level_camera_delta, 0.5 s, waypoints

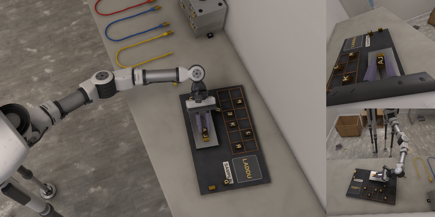R 149 1523 606, 15 54 -83, -98 0 -18, 23. Camera 2444, -1 91 41, 100 1 0

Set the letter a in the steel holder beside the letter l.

R501512498500500500488
